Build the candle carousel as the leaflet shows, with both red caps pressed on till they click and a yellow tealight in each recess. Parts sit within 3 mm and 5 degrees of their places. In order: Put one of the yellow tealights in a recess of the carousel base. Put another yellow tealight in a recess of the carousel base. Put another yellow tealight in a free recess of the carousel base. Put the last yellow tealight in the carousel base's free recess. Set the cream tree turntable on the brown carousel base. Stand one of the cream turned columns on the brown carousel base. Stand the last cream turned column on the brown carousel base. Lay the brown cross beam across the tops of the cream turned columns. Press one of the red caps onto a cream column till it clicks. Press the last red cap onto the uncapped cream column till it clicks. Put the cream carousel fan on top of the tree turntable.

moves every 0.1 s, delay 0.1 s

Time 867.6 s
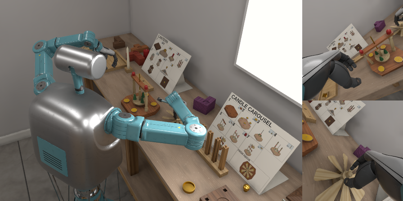C536 R542752562495599509564497576016t516524624i516567625m506543573e547703467 L442702617500600500420500440034t515478624i524429625m506429625e352673611

Rm500500502
hold
Rt500504500i500495500
Rt500505500
Ri500495500
Rt500504500i500495500
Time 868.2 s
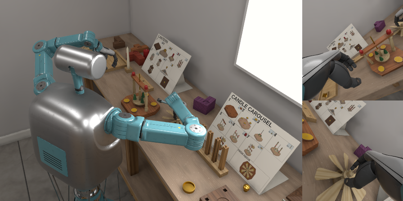C536 R542753562495599509564497576017t515524624i515569625m506543574e547704467 L442702617500600500420500440034t515478624i524429625m506429625e352673611

Rt500503500i500495500
Rt500503500i500494500
Rt500504500i501494500
Rt500504500i501494500
Rt500504500
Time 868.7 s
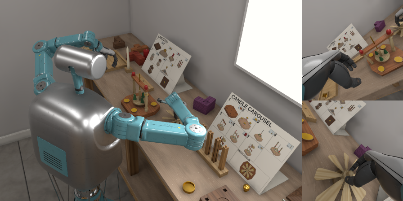C536 R542753562495599509564497576008t515529624i515562626m506543574e547704467 L442702617500600500420500440034t515478624i524429625m506429625e352673611

Rt499500500i500497499
Rt500505498i501493497m500500499
Rt501510497i502488496m500500497
Rt501513496i502486495
Rm500500497
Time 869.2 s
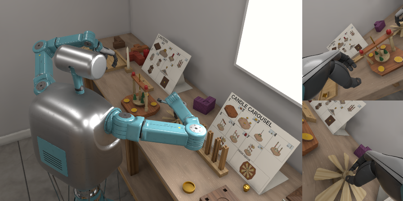C536 R542753562495599509564497576005t515531624i516559625m506544573e547704467 L442702617500600500420500440034t515478624i524429625m506429625e352673611

Rm500500497
Rm500500497
Rm500500497
hold
Rm500500497
R500499502497500500500
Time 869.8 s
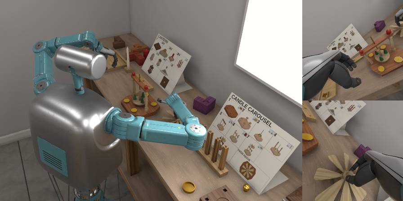C536 R542753562495599509564497576005t515532624i516559625m506544568e547704467 L442702617500600500420500440034t515478624i524429625m506429625e352673611

R500497504491500500500
R500493505490500500500m500500497
R500488503494500500500
R500485501
R500484500m500501498
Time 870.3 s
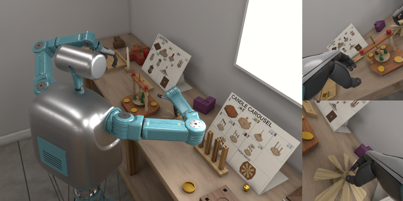C536 R542749563494600498564505576005t515532624i516559625m506544564e548703473 L442702617500600500420500440034t515478624i524429625m506429625e352673611

R500488500
R500494501
hold
hold
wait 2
R499488501
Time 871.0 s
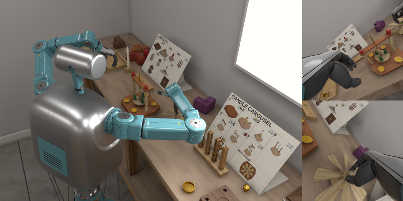C536 R542745563494600498564505576005t515532624i516559625m506545563e548701474 L442702617500600500420500440034t515478624i524429625m506429625e352673611

R497476502
R493469507500497500500
R489468511500493500500
R485462515500491501500
R482456518500491501500
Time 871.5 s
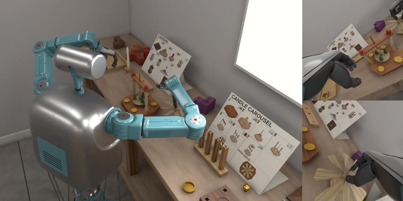C536 R540734566495600498561505579005t515532624i516559625m506545563e548698478 L442702617500600500420500440034t515478624i524429625m506429625e352673611

R480453520500490500500
R480453520500490500500
R480454520500490500500e492475528
R478456520501489500500
R474459522501488500500
